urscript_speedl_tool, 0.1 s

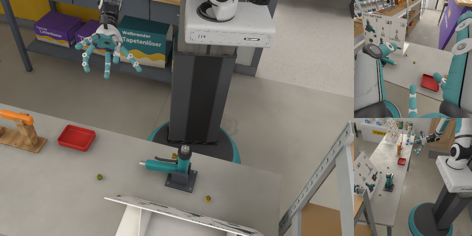R -201 670 838, 2 42 -91, -63 71 31, 109, tips 0 -67 147, 113 -37 129, 36 49 147, -36 49 147, -113 -37 129. Base. Camera 1779, 4 73 68, 100 -6 0

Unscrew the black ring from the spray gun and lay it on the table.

speedl(in_tool([-0.083, -0.101, 0.134, -0.07, -0.83, 0.66]), a=5)
rq_move(108)
set_thumb([0.000, 0.028, 0.000])
set_index([0.000, 0.000, 0.000])
set_middle([-0.021, -0.027, 0.000])
set_ring([0.021, -0.027, 0.000])
set_little([0.000, 0.000, 0.000])
set_base([0.000, 0.000, 0.00])
